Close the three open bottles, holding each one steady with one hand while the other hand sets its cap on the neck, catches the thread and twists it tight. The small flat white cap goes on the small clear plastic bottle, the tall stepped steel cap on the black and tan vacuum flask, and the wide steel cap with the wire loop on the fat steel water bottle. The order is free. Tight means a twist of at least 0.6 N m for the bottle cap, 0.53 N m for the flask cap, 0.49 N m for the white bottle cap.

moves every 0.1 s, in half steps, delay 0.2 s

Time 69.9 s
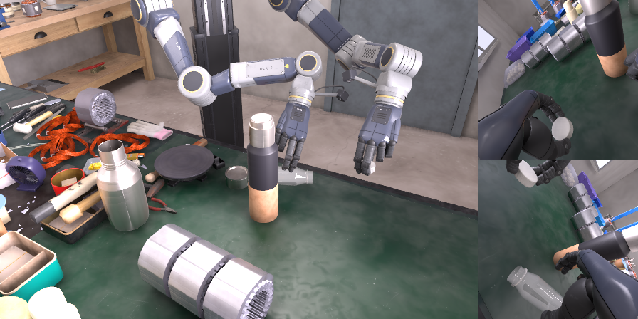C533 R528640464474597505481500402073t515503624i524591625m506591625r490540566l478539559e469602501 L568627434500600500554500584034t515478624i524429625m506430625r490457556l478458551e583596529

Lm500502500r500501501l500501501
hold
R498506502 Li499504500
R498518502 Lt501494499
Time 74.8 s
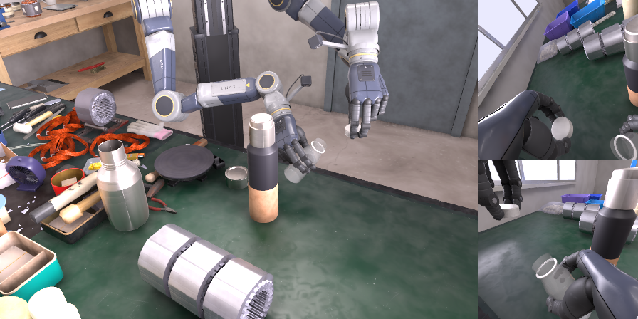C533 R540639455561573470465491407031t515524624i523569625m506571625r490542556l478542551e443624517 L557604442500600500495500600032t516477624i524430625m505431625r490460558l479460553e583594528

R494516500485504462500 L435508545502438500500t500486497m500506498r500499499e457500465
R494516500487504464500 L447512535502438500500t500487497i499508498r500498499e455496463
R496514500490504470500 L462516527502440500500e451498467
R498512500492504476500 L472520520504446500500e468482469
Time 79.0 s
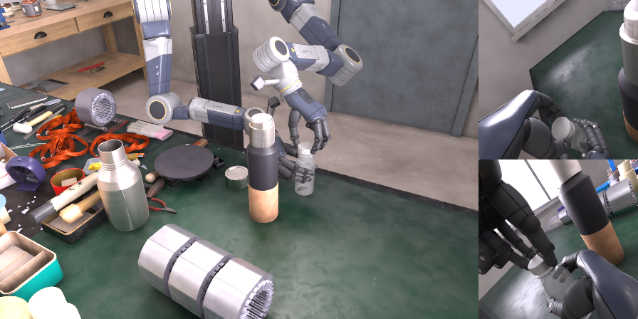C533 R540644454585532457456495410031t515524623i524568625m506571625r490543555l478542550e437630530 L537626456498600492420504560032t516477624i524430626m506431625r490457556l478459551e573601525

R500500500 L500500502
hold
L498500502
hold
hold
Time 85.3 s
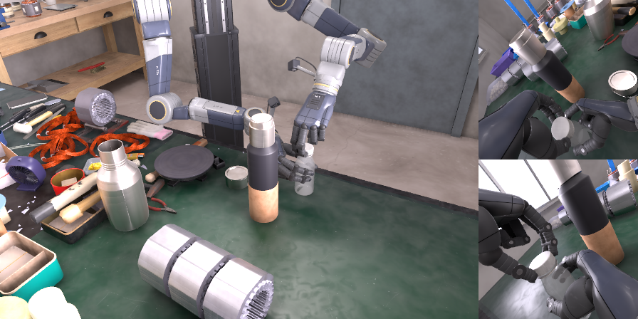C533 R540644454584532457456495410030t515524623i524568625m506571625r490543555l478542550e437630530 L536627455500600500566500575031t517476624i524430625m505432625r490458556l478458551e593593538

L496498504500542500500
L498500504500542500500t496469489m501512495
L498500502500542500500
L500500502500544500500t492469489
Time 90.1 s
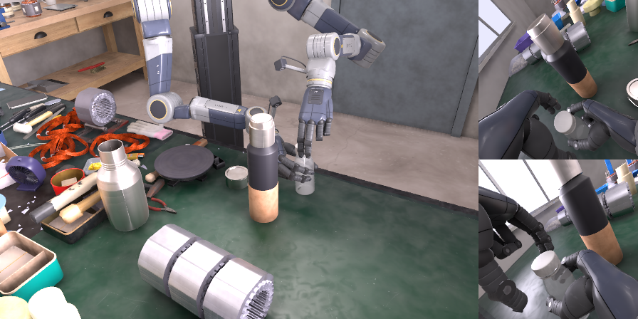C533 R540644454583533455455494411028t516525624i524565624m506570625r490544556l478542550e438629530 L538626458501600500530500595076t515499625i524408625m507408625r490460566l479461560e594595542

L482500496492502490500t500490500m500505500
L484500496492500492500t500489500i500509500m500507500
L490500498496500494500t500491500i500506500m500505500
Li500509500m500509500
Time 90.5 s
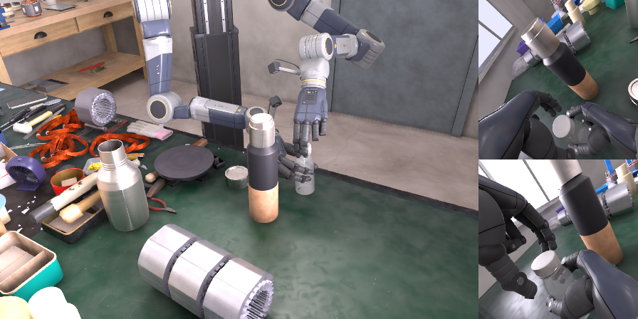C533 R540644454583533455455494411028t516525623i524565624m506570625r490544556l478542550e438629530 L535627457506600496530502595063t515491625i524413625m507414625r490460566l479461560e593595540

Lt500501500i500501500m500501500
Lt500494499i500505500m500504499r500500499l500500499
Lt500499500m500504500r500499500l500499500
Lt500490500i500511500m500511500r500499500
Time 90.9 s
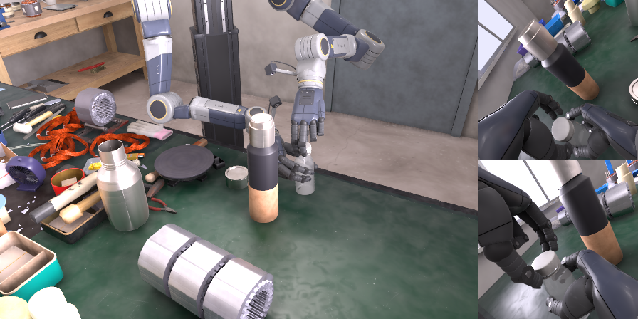C533 R540644454583533455455494411028t516525624i524565624m506570625r490544556l478542550e438629530 L535627457508600495530503595050t515485625i524421625m507420625r490460566l479461560e592595539

Lt500492499i500504500m500504500r500500499l500500499
Lt501479495i499510498m499509497r500500497l500500497
Rt495528490 Lt499500500i500501500m500501500r500501500l500501500
Lt500490498i499508499m500508498r500500499l501500500
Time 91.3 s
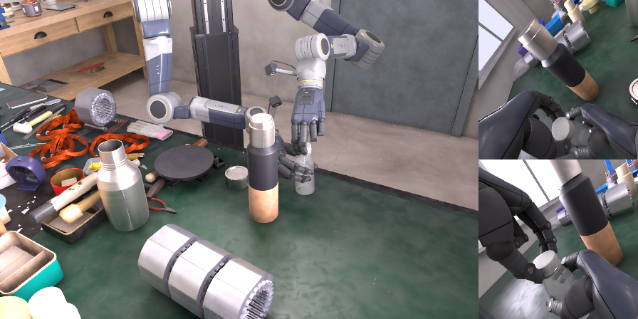C533 R540644454583533455454494411028t516525623i524566624m506570625r490544556l478542550e438629530 L535627457508600495530503595034t516477624i524428625m506428625r490460565l479461558e592595539

Lt502479494i499513497m500513496r500499498l500499499
Lt503469490i498516496m499516495r500500497l501500497
Rt497521494i499495499m500489496 Lm499514495r500500497l501500497
Rt498507499i500498500m500496499 Li498515496m500514495r500500497l501499498
Rt500499500i500501500m500501500 Lt502472491l500500498
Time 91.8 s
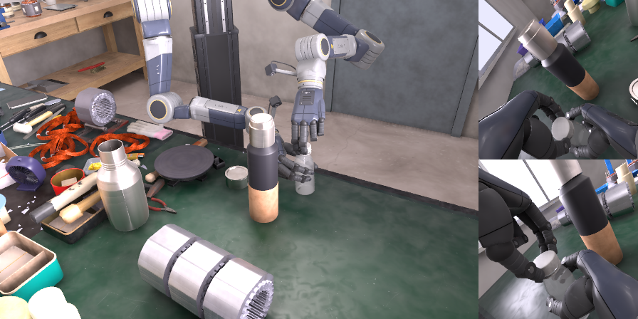C533 R540644454583533455455494411028t516524624i524566624m506570625r490544556l478542550e438629530 L535627457508600495530503595031t515476624i524430625m505430625r490460562l479461556e592595539

Rt500498500i500502500m500502500 Lt502475492i499513497m500512496r500500497l500500498
Rt499498500i500503500m500503500 Lt502477494i498512498m500511497r500499497l500500498
Rt499497500i500504500m500504500 Lt502480495i498510498m500509498l500499498
R496498504t498488500i500514500m500512500r500498504l500498503 Lt501482496i498510498r500499498l500499498
R480492514t499477500i500522501m500519500l501497504 Lt501485497i499508498m500508498r499499498
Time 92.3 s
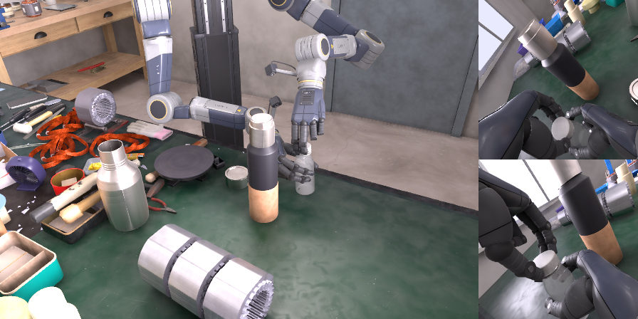C533 R540644454583533455455494411035t517521624i524569625m506573625r490544556l478542550e438629530 L535627457508600495530503595032t515477624i524430626m506430625r490459558l479460553e592595539

R460488525t499482500i500519501r500498507l500499505 Lt501487497i499507498m500507498l500499499
R437482539t500490500i500511500r500500504l501499503 Lt501488497m500506498r499499499l500499499
R425478547500500502500t500500501i500502500m500502500r500500504 L498496502i499506498r500499499
R429476541504496514500t500494500i500508500m500508500r500500502l500500502 L500482498t501486497i499507499
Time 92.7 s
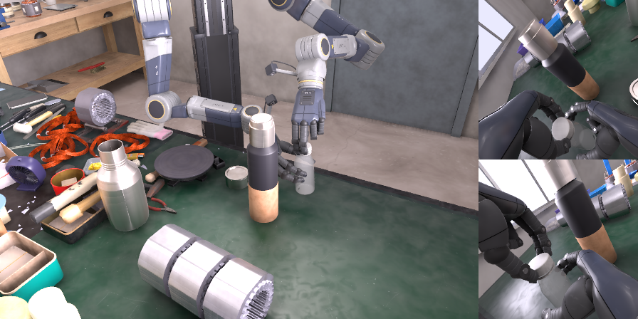C533 R534643458583533455455494411074t515501624i524590626m506591625r490541561l478540555e433632542 L535627457508600495530503595032t515477624i524430625m506430626r490458556l478459551e592595539

R439476531508492528500r500500502l500500502 L504466494t502482496i499508498m500508497
R446478521511490540500 L514466474500494502500t502479495i499510498m499510497e502476480
R454482515515486550500r500499501l501500502 L529480442500488504500e494474470
R460482513517482556500t500499500r500499501 L537492417502482504500m500509497e485476460
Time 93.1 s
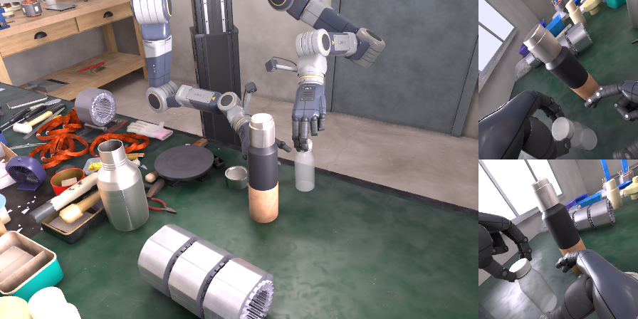C533 R519638466579547460459492409087t515496624i524598626m506598625r490541564l478540557e432632563 L536622456508600495530503595032t515477624i524430625m506430625r490457556l478458551e593592537

R462482511517480560500 L542496407502480506500t501481495e475476452
R464484513517480560500r500499501l500499501 L544498403502480506500e471474452
R464484515519482560500e510494396 L544498403502478506500t501483496i498509498m500508497e463470447
R464484515519484562500e516486390 L541498409500480504500e459470447
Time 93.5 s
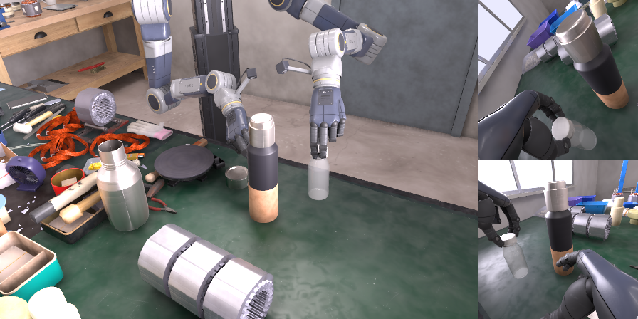C533 R509636469556579477475490404089t515495624i524599626m506599625r490541565l479540559e432633550 L544620437504600498517502599032t515477624i524430625m506430625r490457556l478458551e588586527

R464484513517482560500e520478390 L537498417500482504500e455470449
R462496503515484554500e515476412 L529508436500486502500
R462516491513488544500 L517524462500490500500i499509498
R466530481510494530500 L508526484
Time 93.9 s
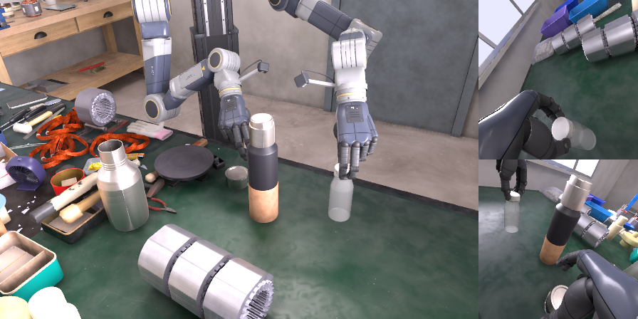C533 R500634473518598494491495401089t515495624i524599626m506599625r490540566l478539560e435629530 L553621417500600500502500600032t515477624i523430625m506430625r490457556l478458551e579580516

R474536476504498514500 L502514498498498500500
R484528480
R492514492 L500498504498500500500
L500498502
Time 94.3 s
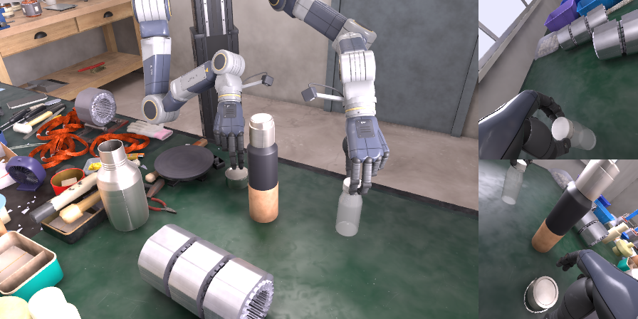C533 R493640469500600500496500400089t515495624i524599626m506599625r490540566l478539560e434629528 L555625414500600500499500600032t515477624i524430625m506430625r490457556l478458551e577581515

hold
hold
hold
R498512502 L498502502
R498528502 L498506504
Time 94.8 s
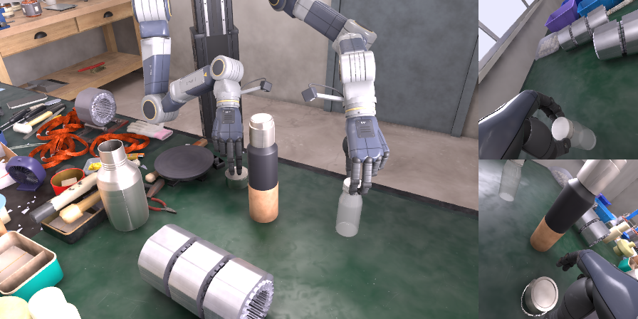C533 R492641468500600500496500400089t515495624i524599626m506599625r490540566l478539560e434629529 L555625414500600500499500600032t515477624i524430625m506430625r490457556l478458551e577581516

R498540502 L496508504498500498500
R500546502t500504500i499497500m500496500 L498508504
R500542502t500509501r500500499
R498532500t500503500r500501500 L498500502t501487497i499507498m500506498
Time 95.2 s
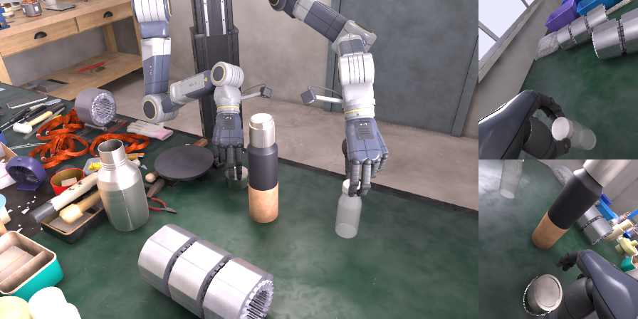C533 R492648468500600500496500400089t515495624i524599626m506599625r490540566l478539560e433631534 L554627414501600499499501600032t515477624i524430625m506430625r490457556l478458551e577582516

R498516502t500504500i500496500m500495500 Lt500496499i500502499m500502499
Rt500503500m500495500 Lt500501500i500499500m500499500
Rt500504500i500496500m500495500 Lt500502500i500498500m500498500
Rt500504500i500493500m500495500 Lt500503500i500497500m500497500
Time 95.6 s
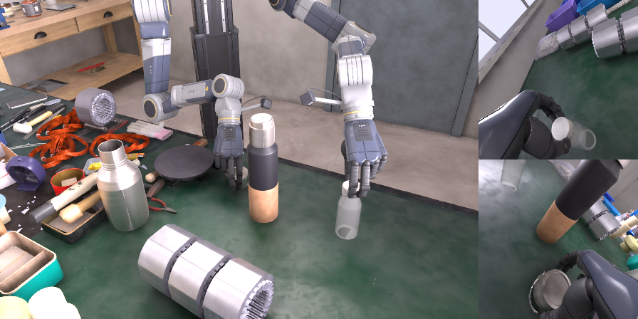C533 R492654468500600500496500400078t515501625i523594626m506594625r490541566l478539560e433631537 L554627414501600499499501600033t515478624i524430625m506430625r490457556l478458551e577582516

Rt500503500i500496500m500495500 Lt500504500i500496500m500496500
Rt500503500i500496500m500495500 Lt500511500i500488500m500488500r500500503l500502504
Rt500504500i500496500m500496500 Lt500515500i500484500m500484500r500501503l500501503
Lr500502507l501502506
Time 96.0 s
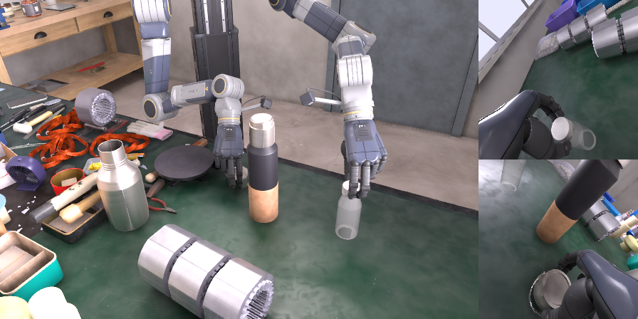C533 R492654468500600500496500400067t515505625i523588626m506587625r490541566l478539560e433631537 L554627414501600499499501600041t515482624i524426625m506426625r490457556l478458551e577582516

Rt500503500 Lr500501504
Rt500511500i500496500m500494500r500500499l501501499 Lr500501503l500500503
R500496502t501523498i499490499m500489498r500500497l501500497 L500494502r500500502l500500502
R500476502t502529496i499487499m500486497 L500474502r500500502l500500502
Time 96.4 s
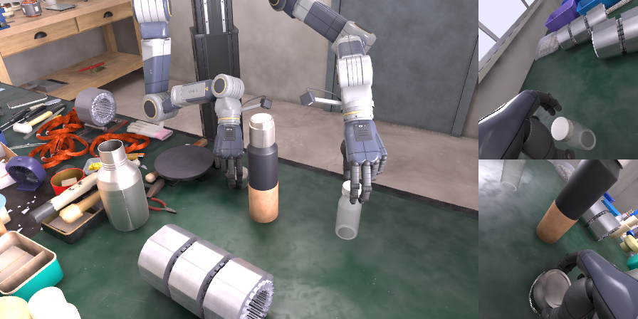C533 R492654468500600500496500400062t515508625i523585626m506585625r490541566l478539560e433631537 L554627414501600499499501600069t515495624i524411625m506411625r490459562l479461557e577582516

R498452500500498500500t501524496i499489499m500488497r500500497l501500497 L498452508r500500502
R486432496500486500500t501521497m500488498r500500497l501500497 L496440528498498508500r500500502
R472418492500472500500t500515499i500492500m500490499 L493442552496496520500
R456412485500456500500t500511499i500495500m500493499r500500497l500500498 L491466580496492530500r500500502e557536565
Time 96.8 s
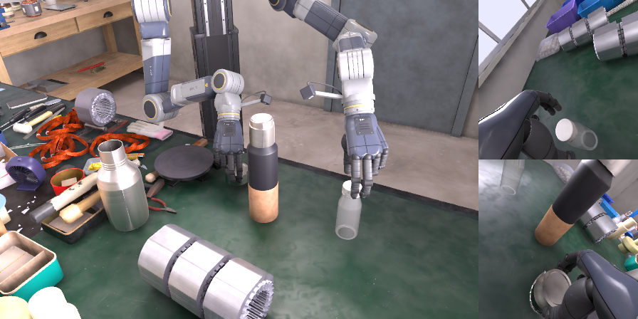C533 R492647468500600500498500400058t515510625i523584625m506584625r490541563l479539556e433630533 L554620415500600498499502600070t515496624i524411625m506411625r490459564l478461559e580580517

R448412481500444500500t500508500i500496500m500494500r500500497l500500498 L488492602493492538500e557562587
R444410479500440500500t500506500i499498500m500496500l500501498e465476445 L486504612493492542500e542580603
R442410481500440502500t500504500r500501498l500501499e459466431 L484504612493490544500e522586608
R442412479500440500500t500505500i500499500r499502500l500502500 L478504610493490544500e502590610
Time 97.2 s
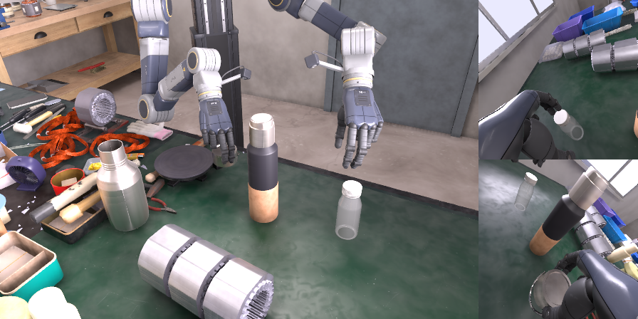C533 R484631465500600500527500404059t515509625i524583626m506583625r490540560l479539554e430629529 L552614430481598494494505600070t515496624i524411625m506411625r490459566l478461559e589588529

R442414479502440500500t500508500i500497500m500495499 L468506608493490546500t500503500i500496500m500496500e478592612
R440416477502440500500t500511500i500496500m500494499r499501499l500501500 L454508601493490546500t500512500i500488500m500488500e452592609
R436420475500440500500t500512499r500501498l500501499e437428433 L440508593493492546500t500515499i499488500m500484500e424590603
R428428471500440500500e415416445 L427510579491492546500t500513499e398586592
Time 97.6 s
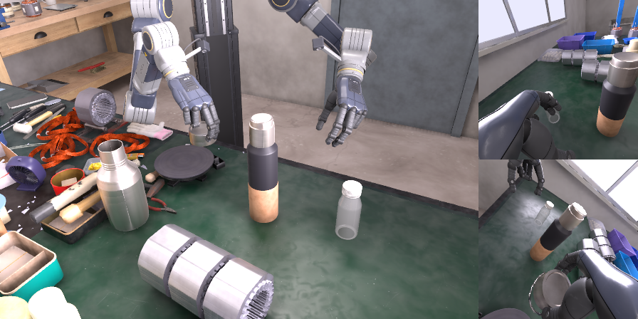C533 R470609459499600500571500429060t515508625i524584626m506583626r490542559l479541553e418617509 L545615456448584484482508598074t515497624i524409625m507409625r490459566l478461559e587613560

R427440467502444500500t500510499r500501498l500500499e413412459 L419510565493492542500i500496500e377576580
R444460475502462498500e438434477 L435506541496494530500i500496499e397548550
R466480485500478498500t500507500i500497500m500495499e466464491 L460502519498496518500m500499500e438524525
R478490490500486498500t500505500i500498500m501496499r500500501e478476496 L474504514498498510500e464512515
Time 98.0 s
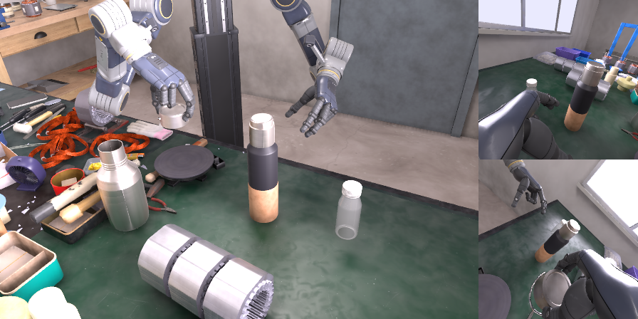C533 R456596453499600500592501462060t515509624i524583626m506583626r490543557l478542552e404602501 L531616470427564476474507596096t515512623i523397625m507395625r490459566l478461559e568627575

R482490490500488500500t500504500i500499500m501497499r500499502l501499502e482476496 L478504514498500510500e466508513
R480488492500486500500r500499503e482476496 L476502512500500510500
R478490492500486500500t500507500i499498500l501499502e484474496 L474502512500498510500e424512509
R476490492500488500500t500509500i499497500m500495500e484474496 L476506514498498508500e362512500
